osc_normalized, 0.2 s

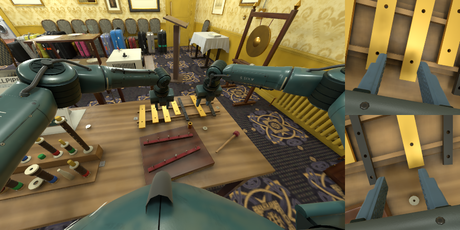R 587 -204 125, 27 2 -96, 10 -99 1, 45. L 601 13 101, 29 4 -96, 11 -99 0, 45. Base. Camera 112 -6 503, 73 -6 -69, -8 -100 0

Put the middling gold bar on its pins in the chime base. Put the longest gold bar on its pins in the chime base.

[0.213, -0.065, -0.174, 0.003, -0.060, 0.023, 0.17, 0.075, -0.088, -0.120, 0.000, -0.049, 0.011, 0.17, 0.000, 0.000, 0.000]
